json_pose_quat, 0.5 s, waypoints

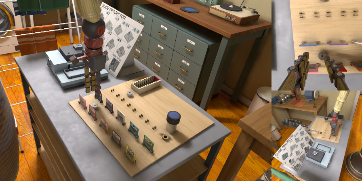R 506 163 88, 1 1 -100, 18 -98 -1, 40. Base. Camera 226 -590 671, 44 68 -58, 87 -48 10
{"arm": {"position": [0.506, 0.163, 0.088], "rotation": [0.007, -0.996, -0.090, -0.003], "gripper": 0.040}, "base": [0.000, 0.000, 0.000]}

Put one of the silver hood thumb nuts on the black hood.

{"arm": {"position": [0.505, 0.144, 0.071], "rotation": [0.002, -0.998, -0.055, -0.002]}}
